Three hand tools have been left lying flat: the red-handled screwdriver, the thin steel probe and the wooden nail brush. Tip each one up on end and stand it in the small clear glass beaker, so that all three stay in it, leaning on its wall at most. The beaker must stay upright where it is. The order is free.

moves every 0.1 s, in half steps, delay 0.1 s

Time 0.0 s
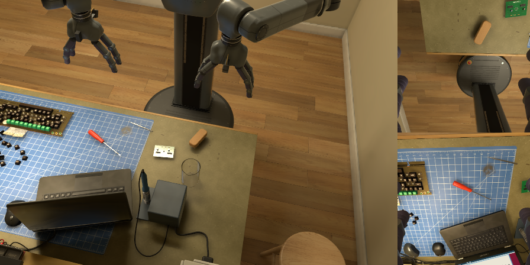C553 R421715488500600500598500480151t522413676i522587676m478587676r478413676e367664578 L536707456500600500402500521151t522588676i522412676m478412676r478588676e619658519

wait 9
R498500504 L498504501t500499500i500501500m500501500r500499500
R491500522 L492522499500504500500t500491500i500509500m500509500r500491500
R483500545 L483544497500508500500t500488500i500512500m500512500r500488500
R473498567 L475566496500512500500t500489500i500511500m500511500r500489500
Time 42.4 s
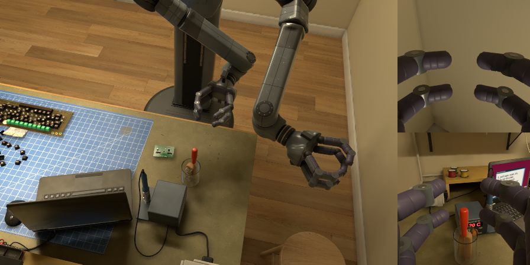C553 R524735444460500409409498540041t522469676i522530675m478530676r478469676e471667524 L614701368574498433567499574027t522523656i522477656m478477656r478523656e590654504

hold
hold
hold
hold
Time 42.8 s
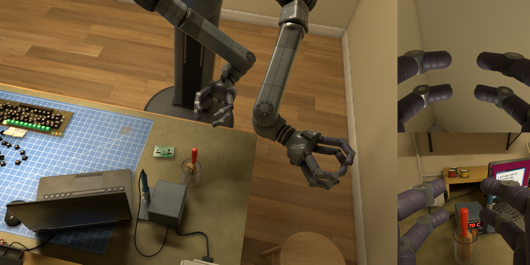C553 R524735444459500409409498541041t522469676i522530675m478530676r478469676e471667524 L614701368574498433567500574027t522523656i522477656m478477656r478523656e590654504

done
